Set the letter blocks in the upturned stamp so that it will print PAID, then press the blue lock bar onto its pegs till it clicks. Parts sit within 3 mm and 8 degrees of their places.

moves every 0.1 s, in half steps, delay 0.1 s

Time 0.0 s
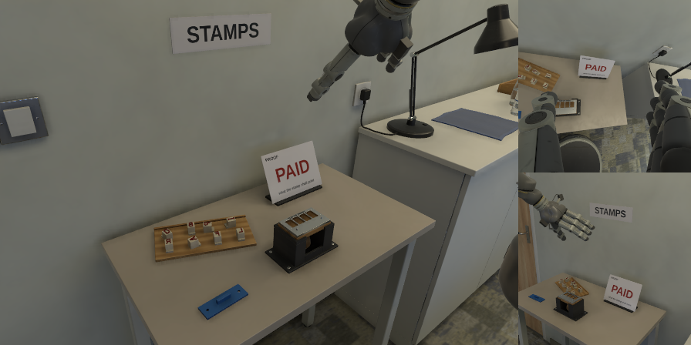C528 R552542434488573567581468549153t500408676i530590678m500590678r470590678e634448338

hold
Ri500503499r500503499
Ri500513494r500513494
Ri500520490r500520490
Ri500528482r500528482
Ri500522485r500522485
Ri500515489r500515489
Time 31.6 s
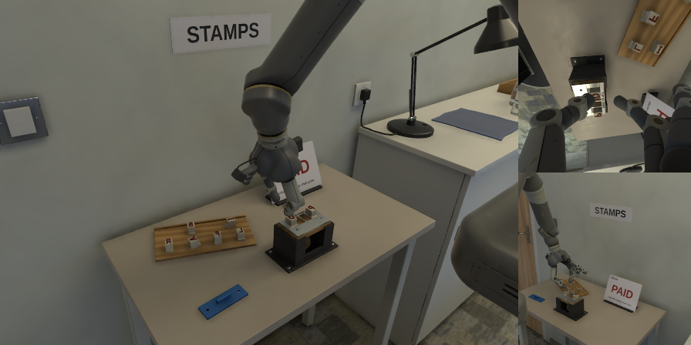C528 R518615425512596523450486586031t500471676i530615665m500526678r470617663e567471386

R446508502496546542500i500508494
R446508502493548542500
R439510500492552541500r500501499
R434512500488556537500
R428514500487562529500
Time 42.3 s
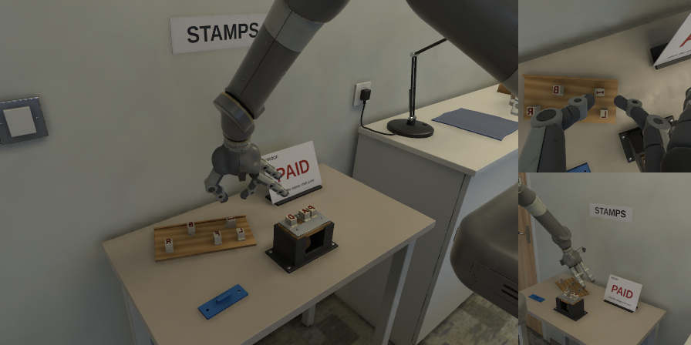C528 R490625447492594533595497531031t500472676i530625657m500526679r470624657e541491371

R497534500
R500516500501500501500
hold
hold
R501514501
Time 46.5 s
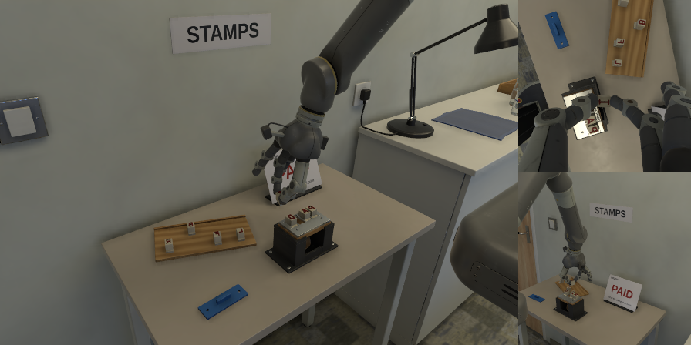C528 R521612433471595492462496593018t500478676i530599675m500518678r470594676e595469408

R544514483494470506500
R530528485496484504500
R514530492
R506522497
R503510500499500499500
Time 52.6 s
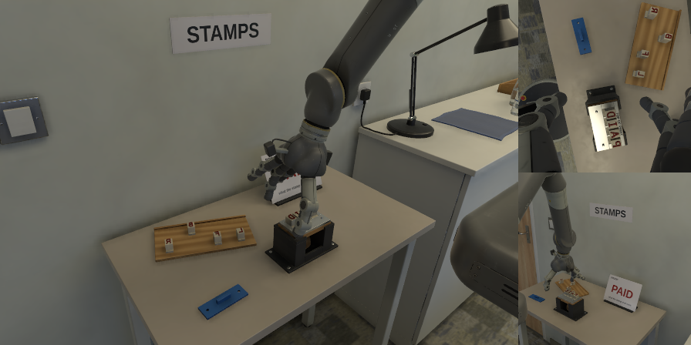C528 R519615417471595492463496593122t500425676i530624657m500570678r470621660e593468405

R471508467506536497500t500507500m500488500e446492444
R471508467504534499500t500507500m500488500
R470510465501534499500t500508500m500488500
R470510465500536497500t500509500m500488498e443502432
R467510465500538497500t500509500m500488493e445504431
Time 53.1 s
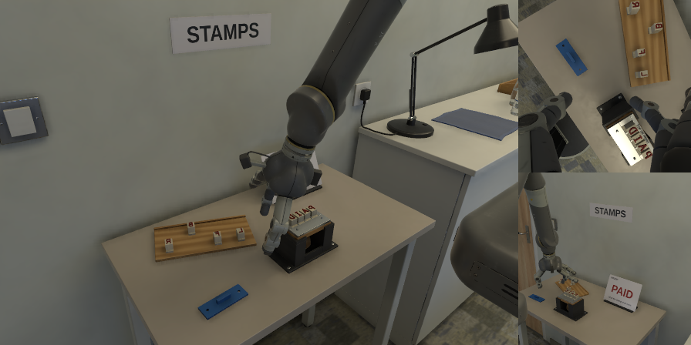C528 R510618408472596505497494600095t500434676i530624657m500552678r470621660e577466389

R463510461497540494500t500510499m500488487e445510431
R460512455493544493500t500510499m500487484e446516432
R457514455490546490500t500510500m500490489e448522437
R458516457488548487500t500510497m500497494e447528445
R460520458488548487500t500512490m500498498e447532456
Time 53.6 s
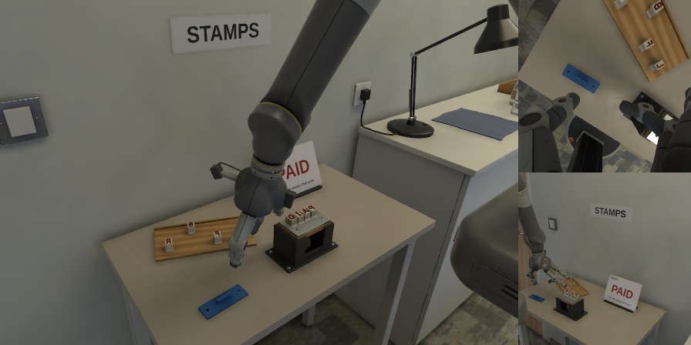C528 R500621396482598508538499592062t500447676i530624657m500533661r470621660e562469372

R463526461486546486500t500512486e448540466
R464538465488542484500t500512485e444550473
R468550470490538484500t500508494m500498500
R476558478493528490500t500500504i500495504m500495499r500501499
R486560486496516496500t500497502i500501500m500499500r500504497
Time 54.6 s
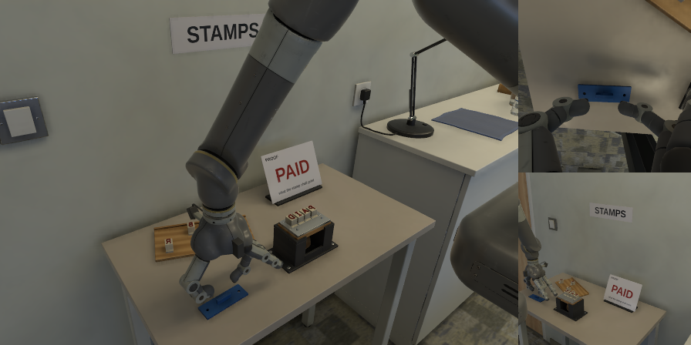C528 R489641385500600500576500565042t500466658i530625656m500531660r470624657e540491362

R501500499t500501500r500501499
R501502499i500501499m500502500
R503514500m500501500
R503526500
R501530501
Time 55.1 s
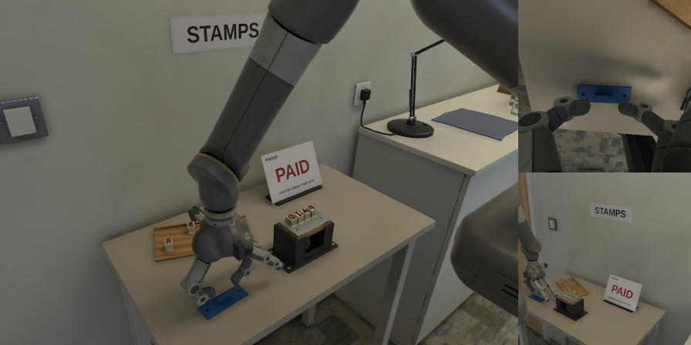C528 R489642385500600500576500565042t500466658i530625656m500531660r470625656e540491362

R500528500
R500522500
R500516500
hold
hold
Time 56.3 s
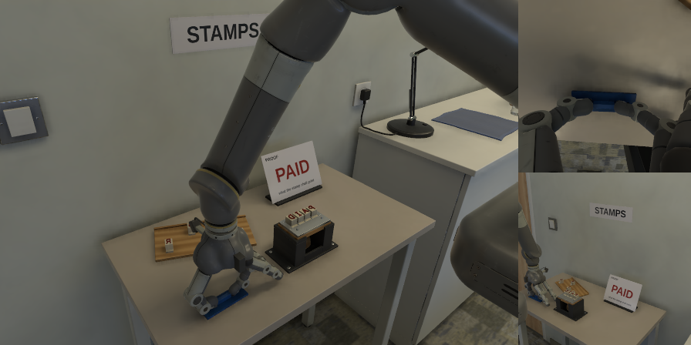C528 R489649385500600500576500565031t500471659i530625656m500525661r470625656e537496364

Rt500501499i500495504m500495498r500495504
Rt500501498i500493506r500493506
R500488500t500503499i500493506m500494498r500493506
R501470501i500492506r500492506
R503444503i500492506r500492506
R506424503t500504499i500492506r500492506
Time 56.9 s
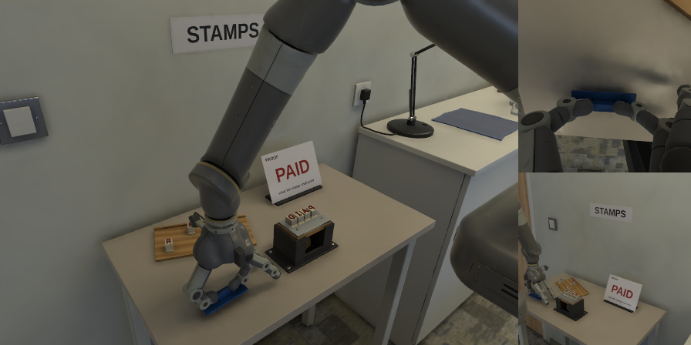C528 R490645385500600500576500565030t500470658i530616664m500523660r470616664e538494363

R511414509i500492505r500492505
R518416516i500492505r500492505
R526426522499502499500r500492505
R532436528i500494503r500493504
R542448535500502500500
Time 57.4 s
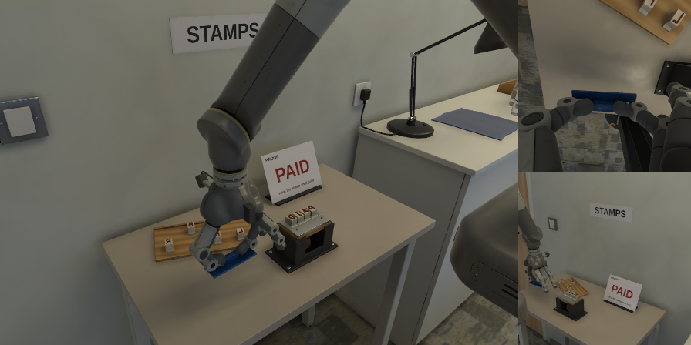C528 R494623389499600500577500564029t500471658i530605671m500523660r470604672e550478361

R550460541i500496502
R557472548500502497500
R563484554500504497500e535478530
R571496559
R581504567500502500500
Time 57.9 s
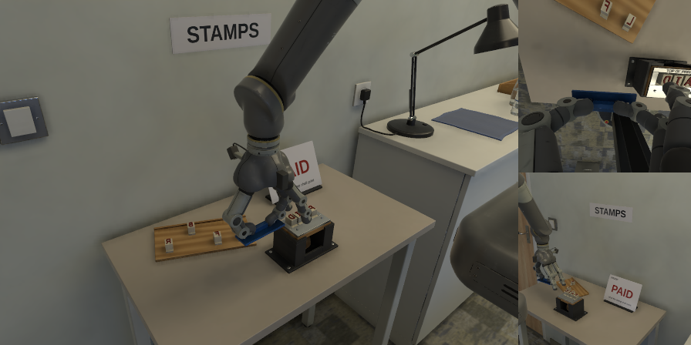C528 R510614402500600500578500563029t500471658i530600673m500523660r470601673e561469367

R588508574500502500500
R592512575
R582514568500502500500
R567514555
R539518532500502497500
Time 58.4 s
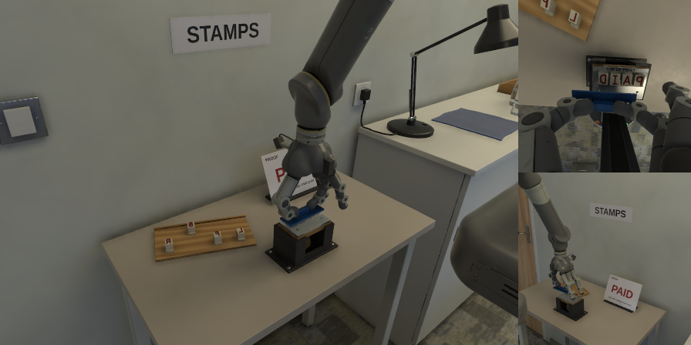C528 R533617421499600500579501561029t500471658i530600674m500523660r470601673e570466379

R515522513
R504516504501500499500
hold
hold
hold
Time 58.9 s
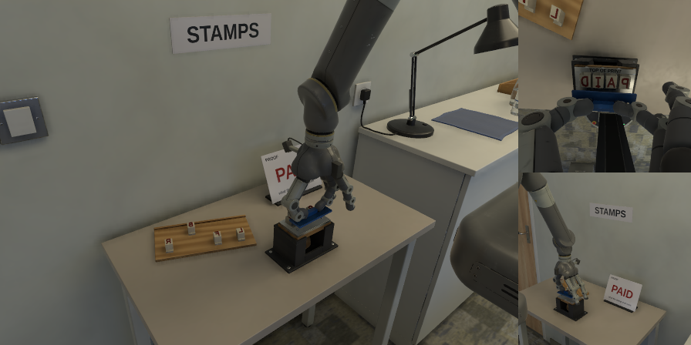C528 R537621424500600500579500561029t500471658i530600674m500523660r470601673e570468384

R500506500500500503500
R503514503498498504500
R503516503497498503500
R500516500
R500512500
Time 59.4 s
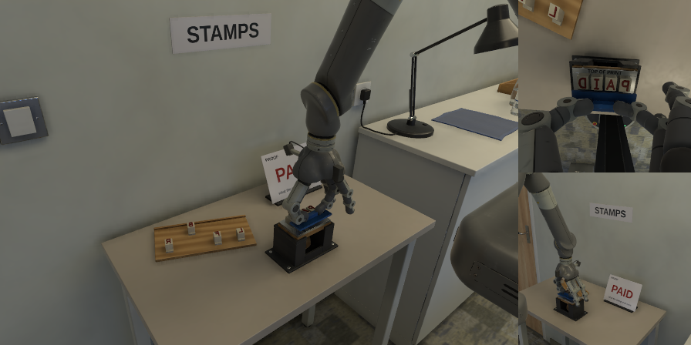C528 R538624425498600499579502562029t500471658i530600674m500523660r470601673e570469386

R499508501
R499506501
R500506500
R500504500
R500502500
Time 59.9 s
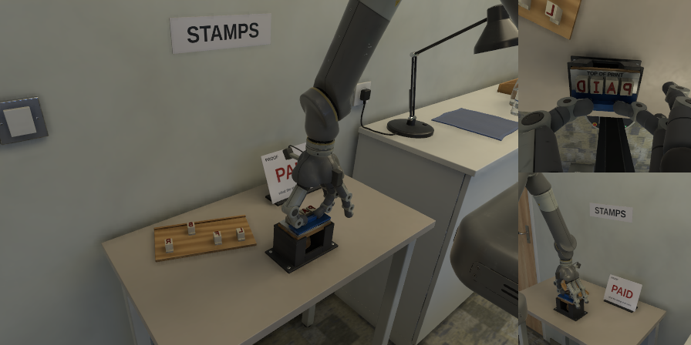C528 R537626425498600499579502562029t500471658i530600674m500523660r470601673e569471388

R500502500
hold
hold
R500504500
R500510500
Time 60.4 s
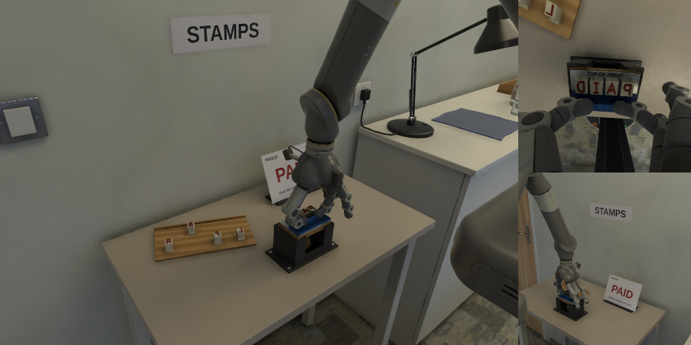C528 R537627425498600499579502562029t500471658i530600674m500523660r470601673e568471388

R500514500
R503518500
R503522500
R501526499
R501528499
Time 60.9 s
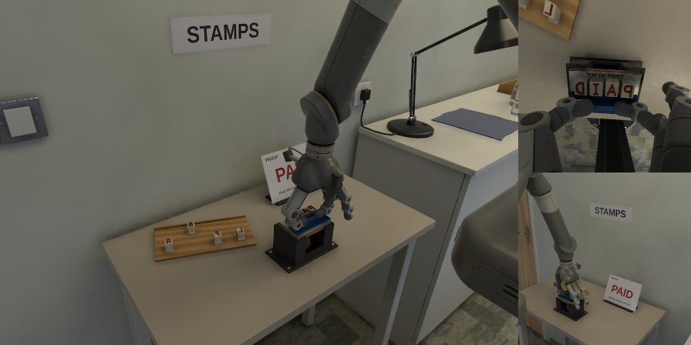C528 R537628425498600499579502562030t500471656i530600674m500524657r470601673e568472389

hold
R503518500
R503510500
R503500500
R503492500
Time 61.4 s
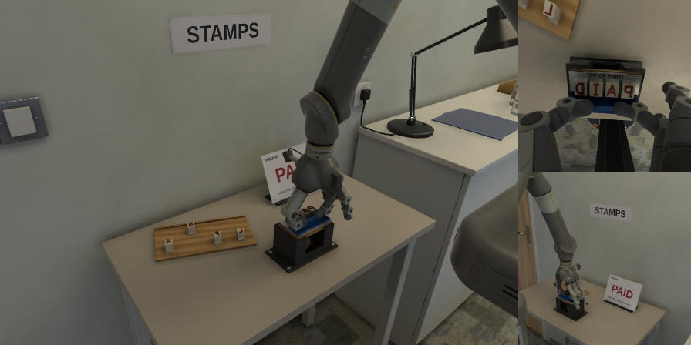C528 R537628425498600499579502562029t500471657i530600674m500523658r470601673e568472389

R503492500
R501492499
Rm500494498
R500494500
hold
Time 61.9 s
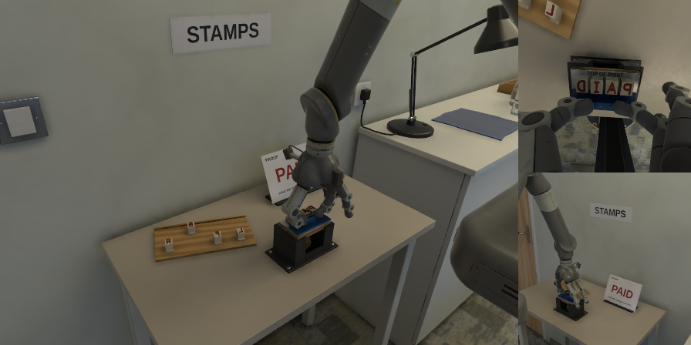C528 R537626425498600499579502562028t500471658i530600674m500523660r470601673e569471388

hold
Rt500504499m500495498
hold
Rt500503499m500496499
Rt500501499m500498499
Rt500499500m500501500
Rt500497500m500502500
Rt500496500m500504500
Rt500494500m500505500
Rt500493500i500512493m500510500r500512493
Rt500495500i500518489r500516490
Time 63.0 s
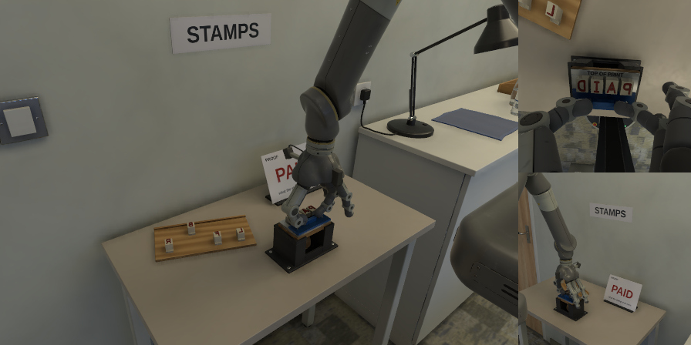C528 R537626425498600499579502562032t500470658i530600674m500524660r470601673e569470388

Ri500518488r500518488
Rt500499500i500513490r500513490
Ri500508493r500509493
hold
R500498500r500503497
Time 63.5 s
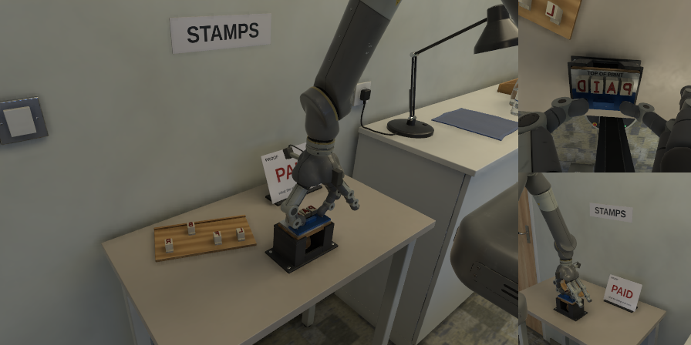C528 R537626425498600499579502562046t500464658i530621660m500533660r470622660e569470388

R500484500i500502499
R500466500r500501499
R501440499r500505496
R501420501r500505496
R500414500r500502498
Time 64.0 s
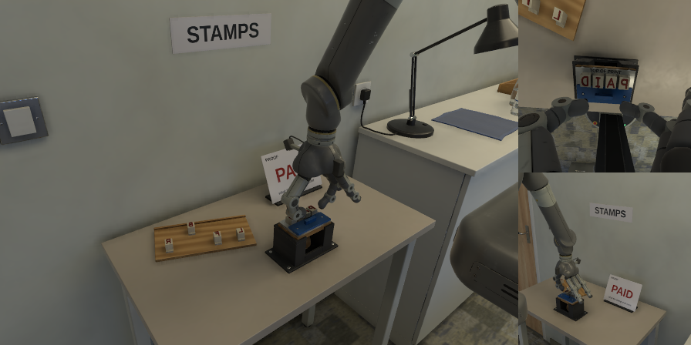C528 R537618425498600499579502562046t500464658i530625657m500533660r470622659e573466383

R500420500
R500438500r500500499
R500460500
R499480501r500504496
hold
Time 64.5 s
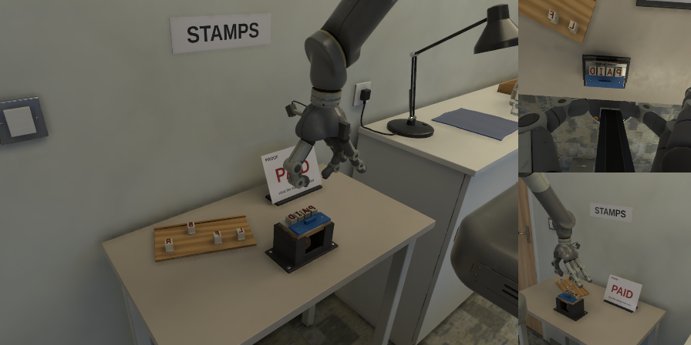C528 R537599425498600499579502562046t500464658i530625657m500533660r470621660e584458375

R500500500r500505496
Rr500505496
Rr500503497
hold
Rr500501499
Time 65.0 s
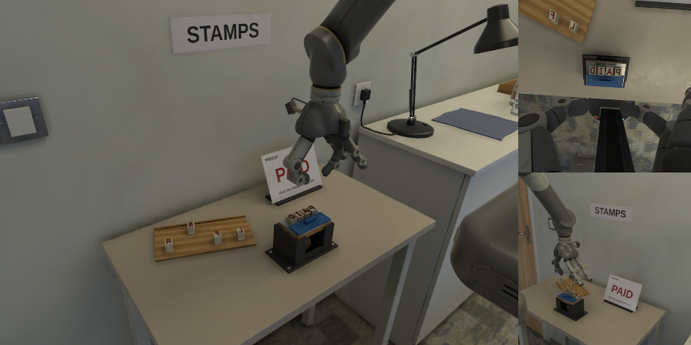C528 R537598425498600499579502562046t500464658i530625657m500533660r470624657e584458374

Rr500503497
hold
Rr500503497
hold
hold
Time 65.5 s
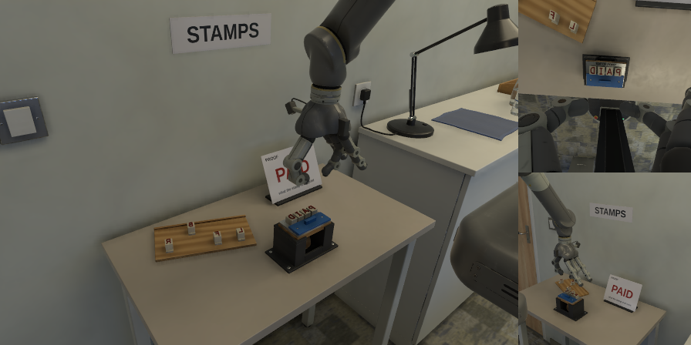C528 R537598425498600499579502562046t500464658i530625657m500533660r470623659e584458374

hold
hold
hold
hold
hold
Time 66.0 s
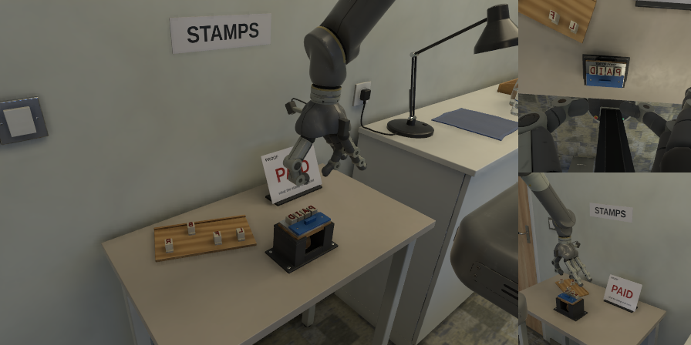C528 R537598425498600499579502562046t500464658i530625657m500533660r470622659e584458374

done
